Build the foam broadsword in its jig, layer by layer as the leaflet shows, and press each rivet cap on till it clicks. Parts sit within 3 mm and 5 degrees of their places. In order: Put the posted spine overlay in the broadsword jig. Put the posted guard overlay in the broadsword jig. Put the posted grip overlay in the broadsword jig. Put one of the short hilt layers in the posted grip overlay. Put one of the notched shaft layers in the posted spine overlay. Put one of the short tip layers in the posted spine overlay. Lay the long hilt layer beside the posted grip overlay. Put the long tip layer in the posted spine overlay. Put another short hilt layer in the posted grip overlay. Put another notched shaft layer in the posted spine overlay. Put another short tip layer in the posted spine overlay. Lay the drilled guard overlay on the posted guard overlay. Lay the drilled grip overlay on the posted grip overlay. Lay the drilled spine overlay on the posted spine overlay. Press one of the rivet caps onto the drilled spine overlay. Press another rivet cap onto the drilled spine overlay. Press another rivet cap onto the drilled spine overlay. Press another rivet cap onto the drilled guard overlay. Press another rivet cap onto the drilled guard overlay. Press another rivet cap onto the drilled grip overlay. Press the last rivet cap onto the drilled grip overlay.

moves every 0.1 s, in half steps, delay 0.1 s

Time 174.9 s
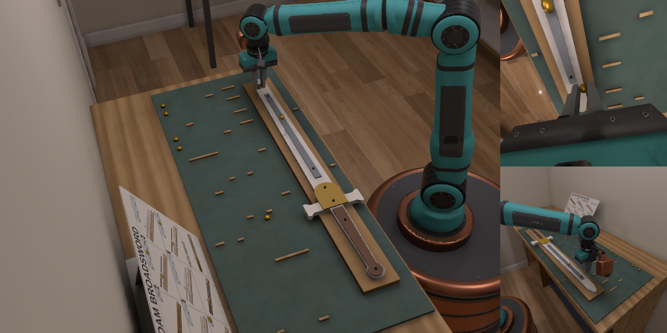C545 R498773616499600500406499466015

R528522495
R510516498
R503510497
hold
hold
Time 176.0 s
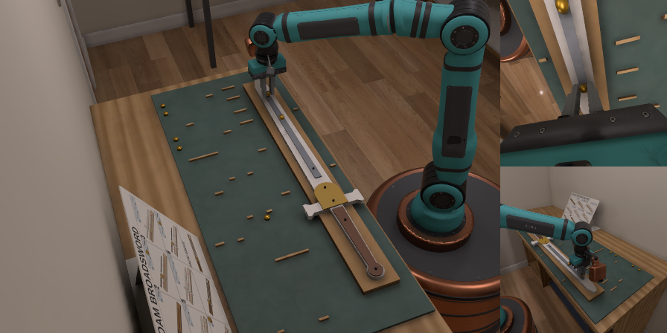C545 R503780616500600500406500465015

R501508498
hold
R503500499
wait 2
R501504498
R501506498
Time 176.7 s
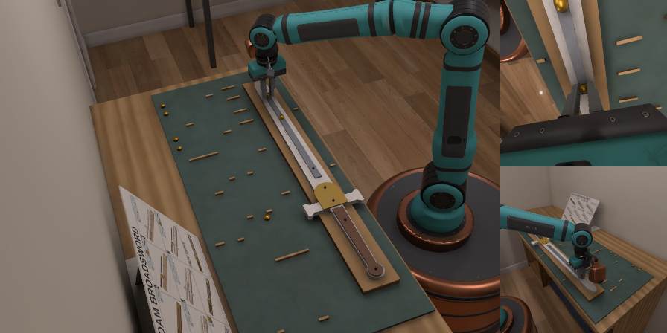C545 R503781616500600500406500465015

R502508496
R502510496
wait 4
R501504498
R501498498
hold
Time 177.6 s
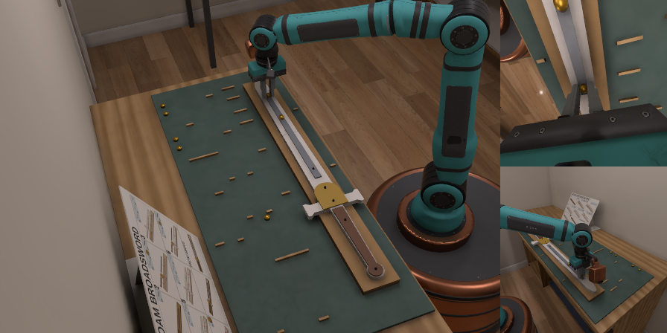C545 R503781615500600500406500466015

R501498498500500500514
R502498496499500502513
hold
hold
hold
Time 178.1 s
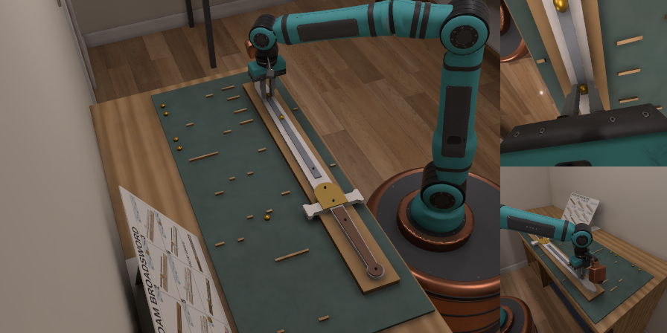C545 R503781615500600500406500466027

R503496499500500500500
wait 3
R498482499
R491466500500500500497
R462454501502500501507
R431454502
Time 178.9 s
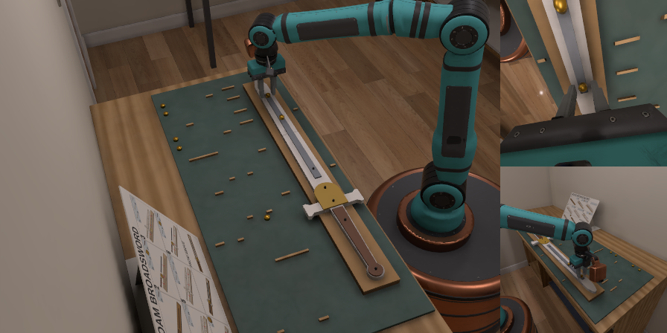C545 R502779615500600499406500466025

R398466502
R382480504
R375490505
R373494504
R373496504
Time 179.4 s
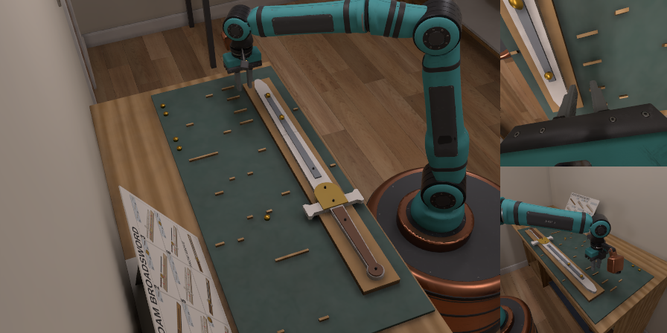C545 R481773616500600500406500466025

R373498504
R373498504
R373498504
R373498504
R373498504
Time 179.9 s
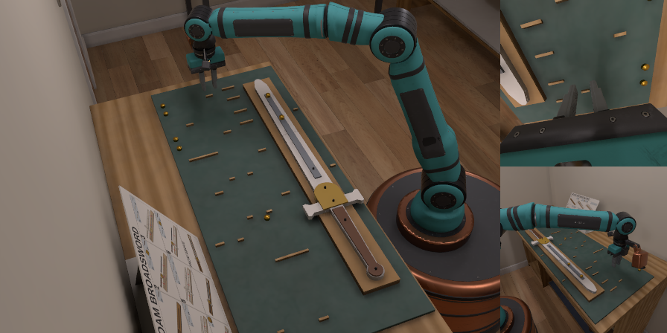C545 R456772617500600500406500465025

R373500504
R373502504
R382510504
R395518503
R427526502
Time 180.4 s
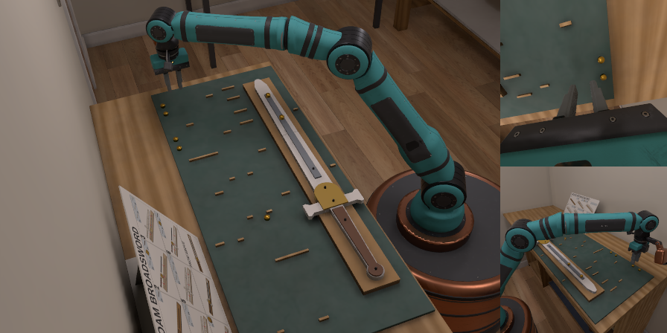C545 R428773618500600500406500465025

R458528501
R483522499
R496514498
R501508498
hold
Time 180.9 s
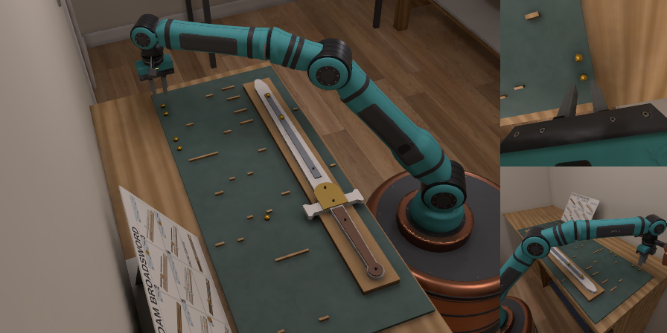C545 R415779619500600500406500466025

hold
hold
R501510498
R502524496
R503534497
R503534497
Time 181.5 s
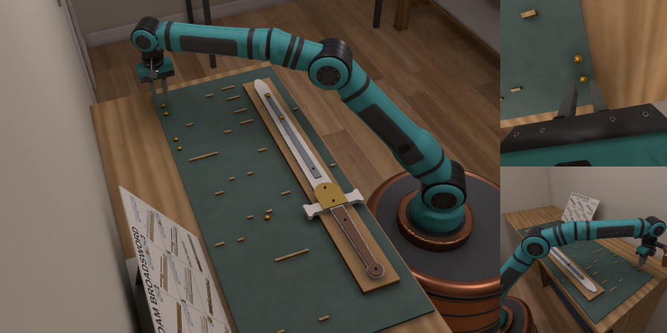C545 R415781619500600500406500466025

R503532499
R503530499
R503524499
R503514499
R503506499
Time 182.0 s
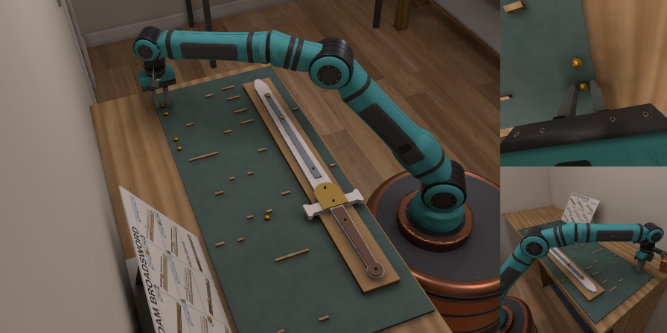C545 R415789618500600500406500466025

hold
hold
hold
R501496498500500500475
hold
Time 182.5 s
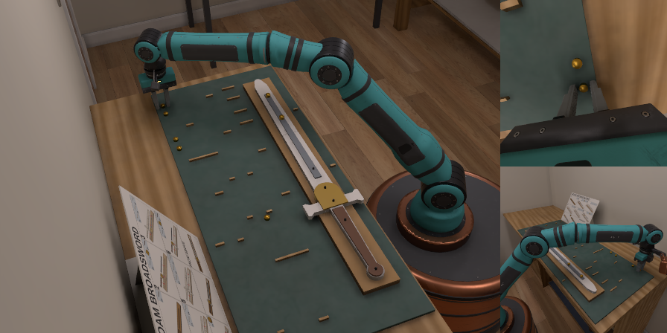C545 R415790619500600500406500466025

hold
hold
R503496497
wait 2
R503478499
R503456499
R507424494
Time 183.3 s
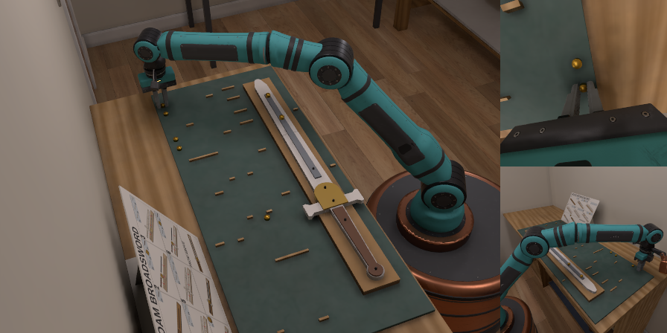C545 R415789618500600500406500466015

R517406488
R546412466
R576434444
R599460426
R608478422
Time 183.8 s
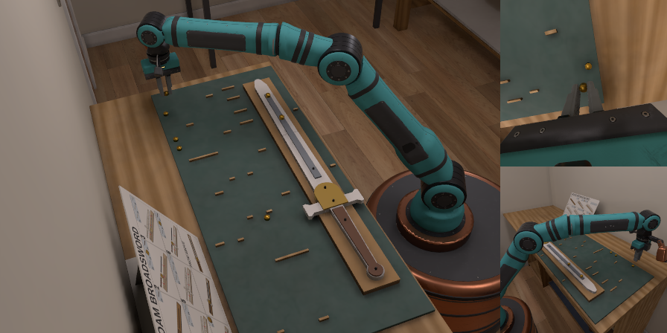C545 R423773612500600500406500466015

R609490420
R610496418
R610496418
R610496418
R611496419
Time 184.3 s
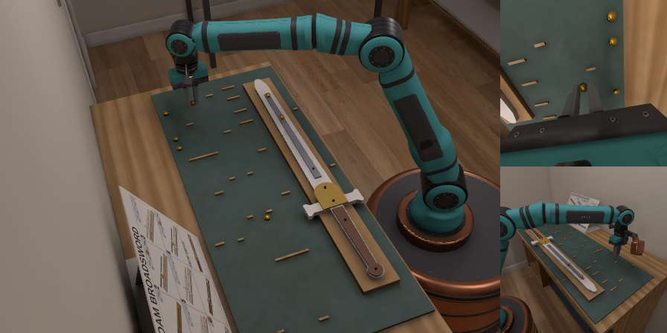C545 R444772597500600500406500466015

R611496419
R611496419
R610496418
R610498418
R610498418
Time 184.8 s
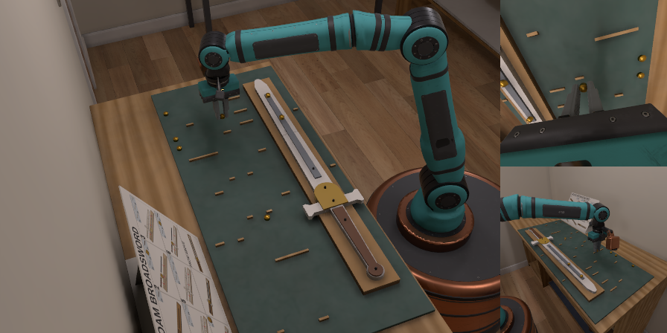C545 R468771579500600500406500466015

R611498419
R611496419
R610496418
R609496420
R609498420
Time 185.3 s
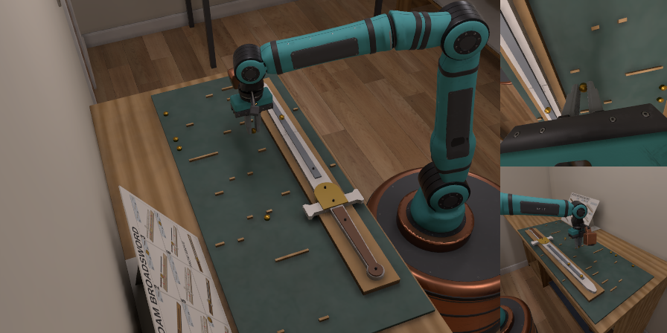C545 R494771560500600501406500466015

R611498421
R611498421
R609498420
R609500420
R603506424
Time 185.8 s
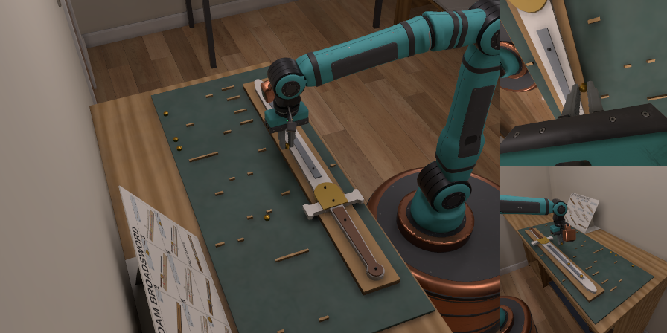C545 R518772543499600501406500466015

R586514436
R565522453
R539524472
R519522487
R506516496
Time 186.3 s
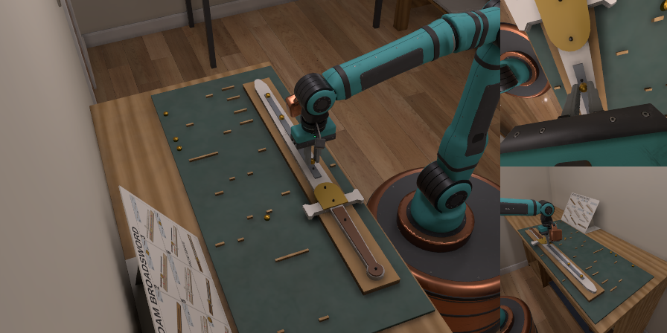C545 R533775532500600500406500466015

R503510499
hold
R502500501
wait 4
R501498503
hold
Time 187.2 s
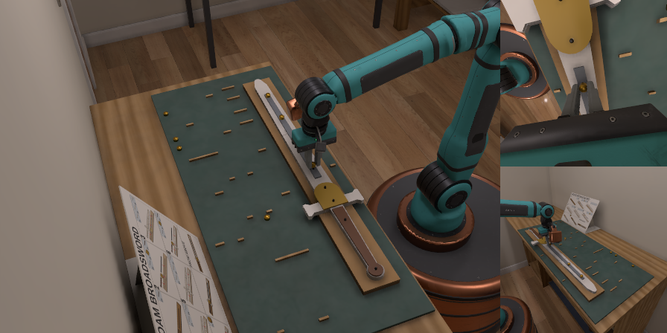C545 R533778531500600500406500466015

R501500503
hold
hold
hold
R502502501
R502508501
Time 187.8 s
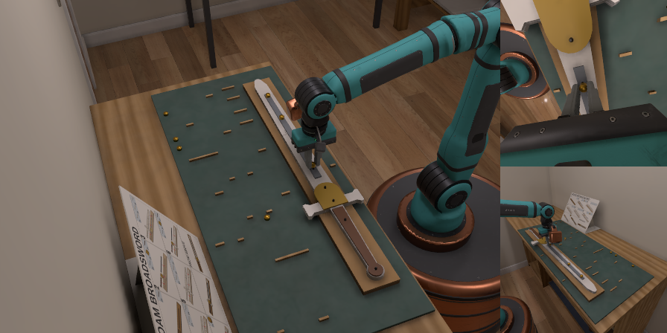C545 R533778531500600500406500466015

R502512501
R504512502
R502510501
R502506501
hold
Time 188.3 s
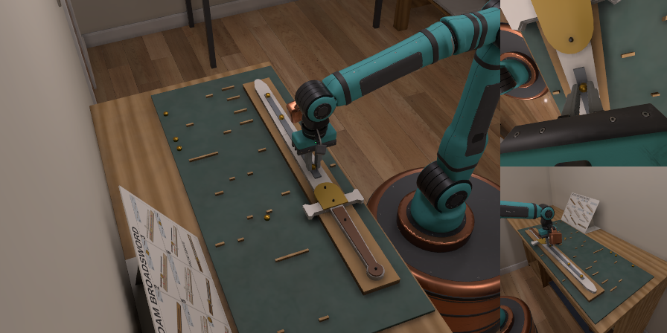C545 R533781531500600500406500466015

R502500501
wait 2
R502504501
R500506500
R500508500
R500510500
hold
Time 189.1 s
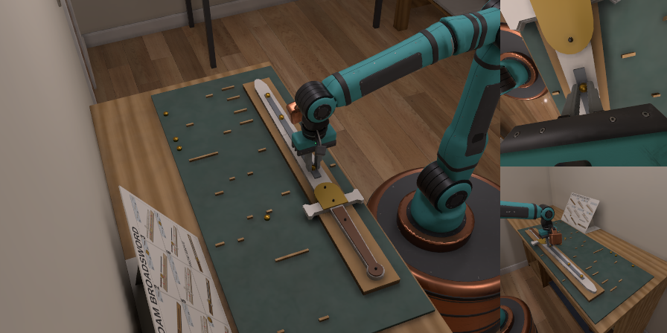C545 R533781531500600500406500466015

hold
hold
R500504500
R500498500
hold
R502498501499500502515
R502498501499500502513
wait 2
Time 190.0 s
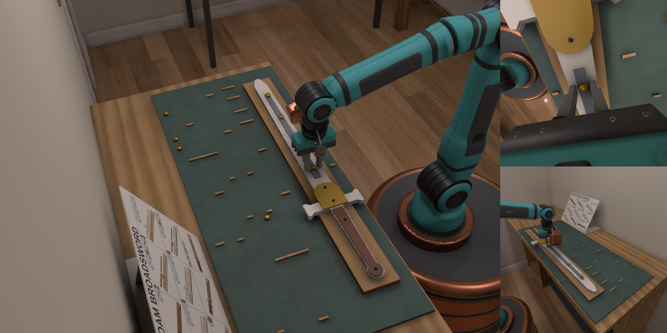C545 R533781531500600500406500466029

hold
hold
R499480502
R490464507500500500497
R465452524500500500507
R438456544
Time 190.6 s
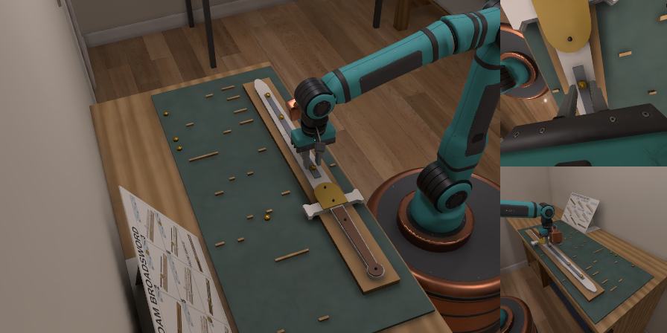C545 R533779532500600500406500466025

R413468562
R400482571
R394490575
R391496576
R391498576
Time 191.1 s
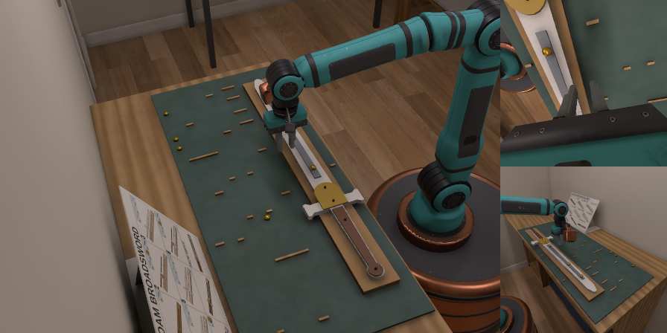C545 R515773544500600500406500465025

R391500576
R391498576
R391498576
R391498576
R391500576
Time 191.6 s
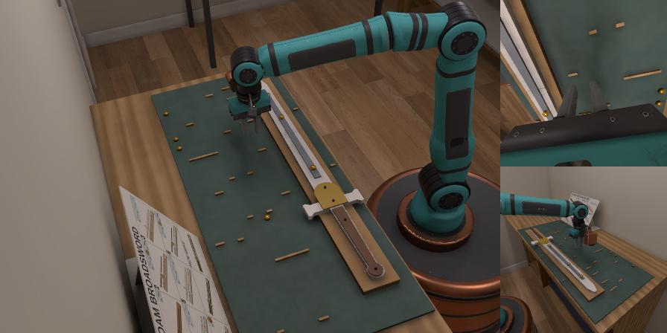C545 R488772561500600500406500465025

R391500576
R391498576
R392498574
R392498574
R392498574
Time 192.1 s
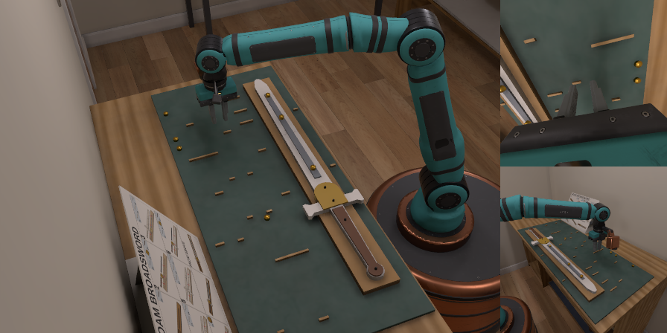C545 R464772578500600500406500465025

R392498574
R392498574
R392500574
R392500574
R395502573
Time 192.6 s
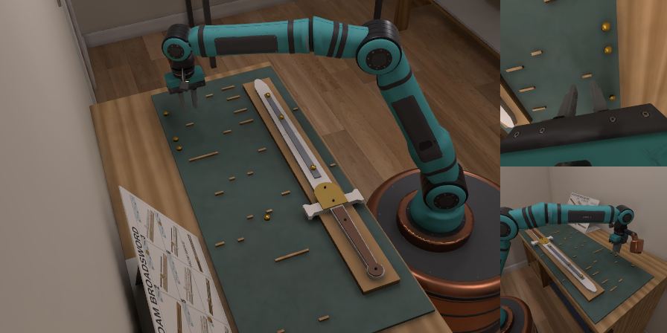C545 R442772592500600500406500465025

R399508568
R410518563
R435526543
R462528527
R484522510
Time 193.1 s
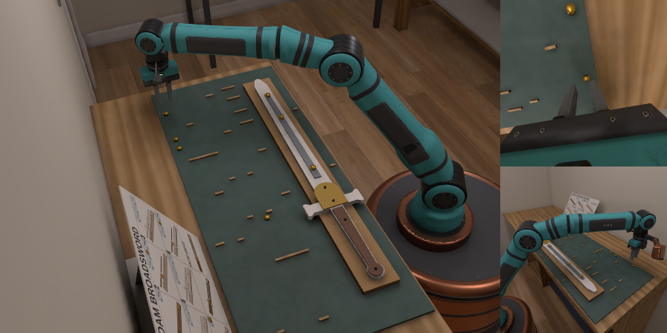C545 R420776607500600500406500465025

R497516503
R501510498
hold
hold
hold
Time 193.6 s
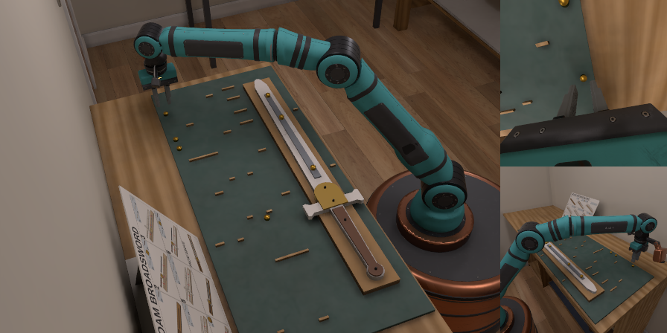C545 R419780608500600500406500466025

hold
hold
hold
R502496496
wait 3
R503510497
R503522497
R503532497
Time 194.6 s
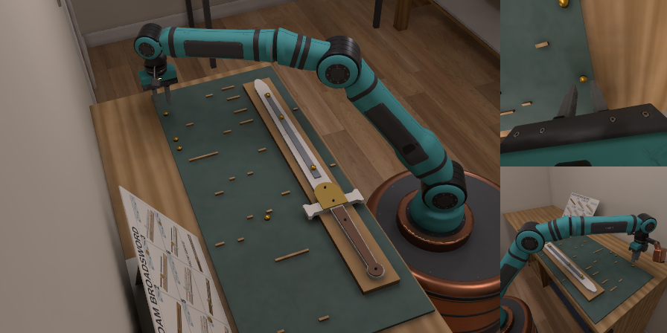C545 R419781608500600500406500466025

R501534498
R501534498
R501532498
R503524499
R503514499
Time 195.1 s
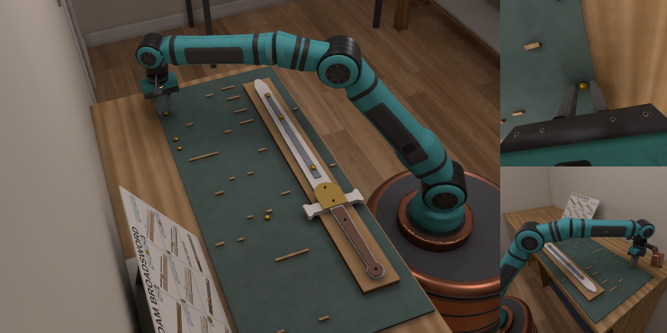C545 R418788608500600500406500466025

R503504499
hold
hold
hold
R503498499500500500475
hold
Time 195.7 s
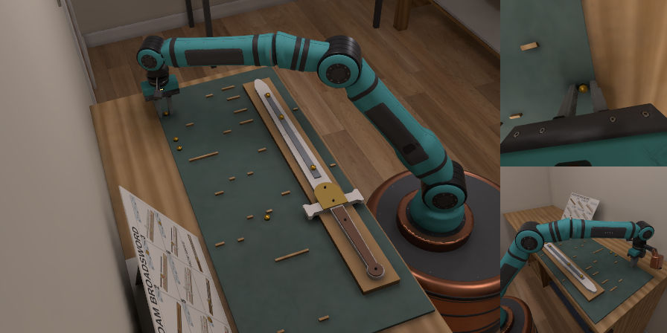C545 R419790608500600500406500466025

hold
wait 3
R501478498
R503454497
R510420493
R521402483
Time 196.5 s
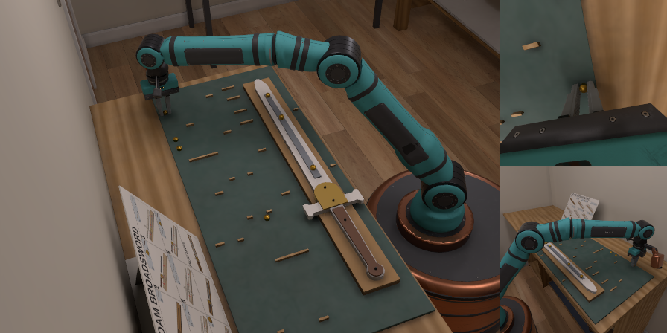C545 R418788608500600500406500466015

R549412461
R579436437
R602462421
R611480414
R612492412
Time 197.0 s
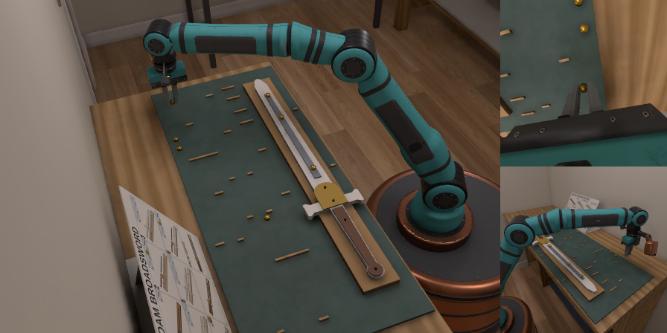C545 R430772599500600500406500466015

R612496412
R612496412
R612496412
R612496412
R612496412
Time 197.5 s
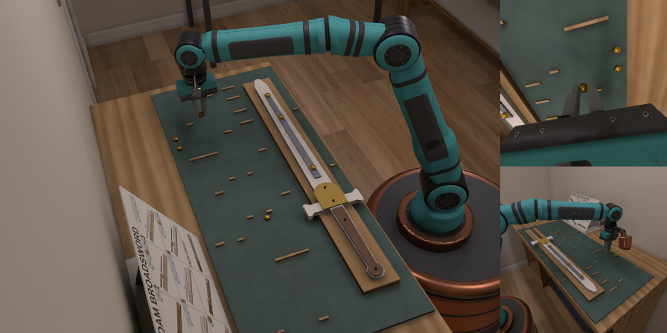C545 R454772580500600500406500466015

R612498412
R612498412
R610498412
R612496412
R612496412
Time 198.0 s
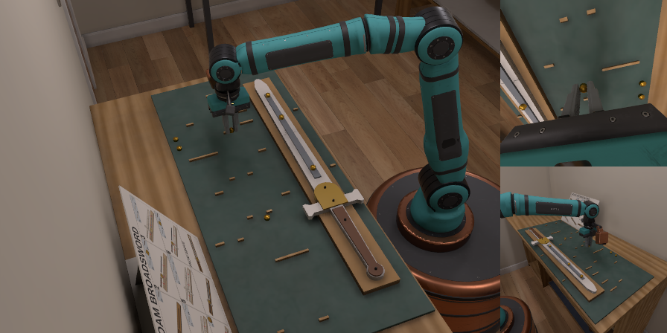C545 R478772561500600500406500466015

R612496412
R611498414
R611498414
R611496414
R609496413
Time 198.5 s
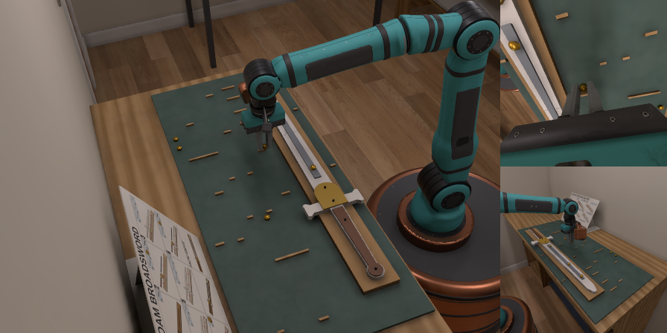C545 R502772542500600500406500466015

R610496412
R612498412
R611500414
R608504417
R591514429
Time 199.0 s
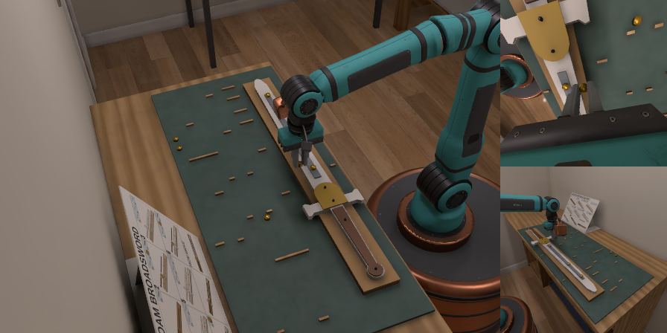C545 R526772524499600501406500466015

R571522444
R543524467
R521522483
R507518494
R503512499
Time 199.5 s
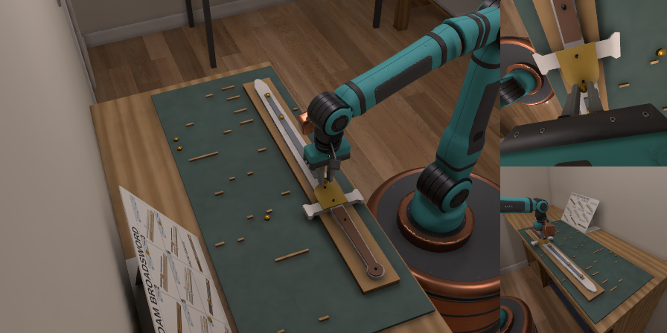C545 R540776513500600500406500466015

hold
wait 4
R501498503
hold
hold
R501498503
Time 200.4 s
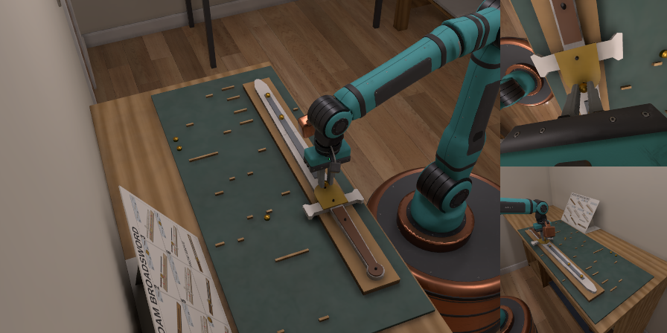C545 R540778513500600500406500466015

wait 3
R502504501
R502510501
R502512501
R502512501
R502508501
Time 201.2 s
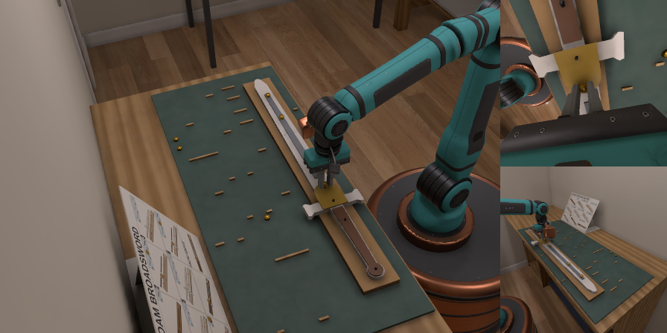C545 R540780513500600500406500466015

R502508501
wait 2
R502504501
R502506501
R502508501
R502510501
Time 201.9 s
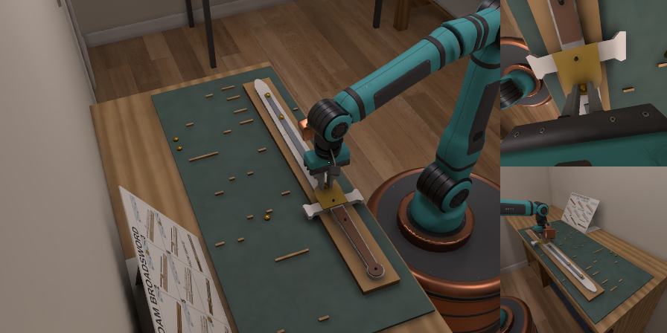C545 R540781513500600500406500466015

R502510501
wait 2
R502504501
R502498501
hold
R502498501500500500514
R502498501500500500513
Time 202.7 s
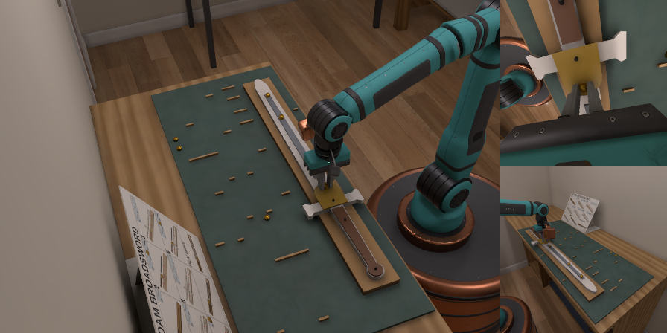C545 R540781513500600500406500466015

hold
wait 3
R498480504
R492464507500500500497
R465454524500500500507
R435456541
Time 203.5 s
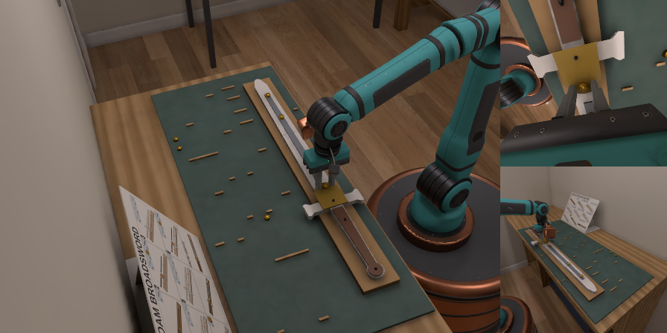C545 R540779513500600500406500466028

R406468556
R392480563
R388490568
R385496569
R385498569
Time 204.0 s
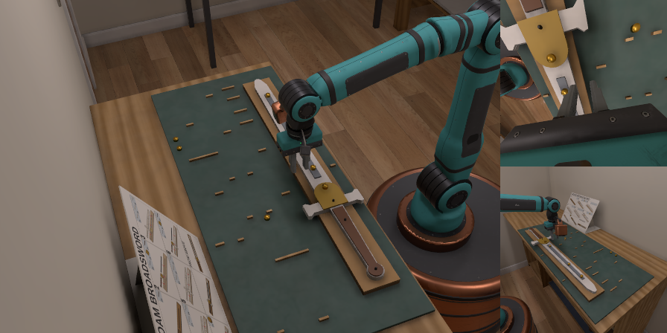C545 R521773524501600500406501465025

R385498569
R385498569
R385498569
R385498569501500503500
R385498569
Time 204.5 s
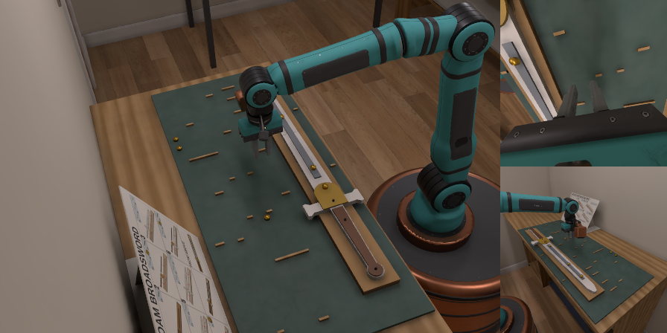C545 R496773538501600500406501465025

R385498569
R385498569
R385498569
R385498569
R385498569
